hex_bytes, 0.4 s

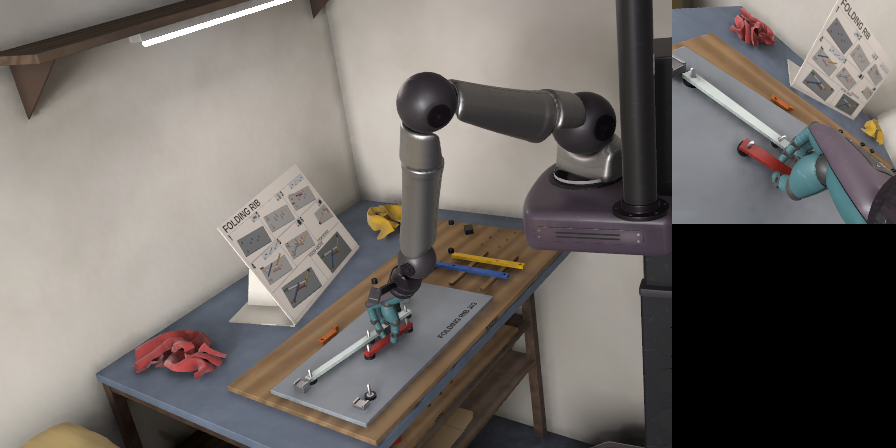R -46 857 1393, 1 100 1, -68 0 74, 6, tips 15 31 124, 15 60 126, 6 44 72, -10 41 63, -22 40 57. Base. Camera 1661, -7 38 92, 98 18 0

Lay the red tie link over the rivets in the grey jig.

800800800800800800DCE7FF7B78027F284780280080080080180080C7FF800814800800800
